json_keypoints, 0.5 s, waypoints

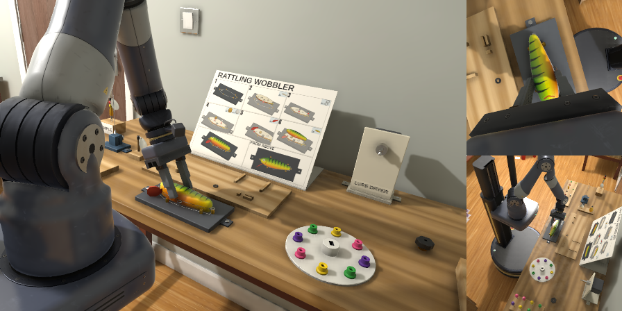R 363 65 42, 5 -45 -89, -99 -12 0, 45. Base. Camera -111 -426 421, 75 54 -38, 61 -78 9
{"arm": {"points": [356.9, 118.5, 149.0, 395.2, 68.9, 41.6, 330.4, 61.3, 41.8]}, "base": [0.0, 0.0, 0.000]}

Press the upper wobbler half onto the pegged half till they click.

{"arm": {"points": [355.8, 118.1, 135.9, 389.1, 67.9, 28.5, 334.2, 61.5, 28.7]}}
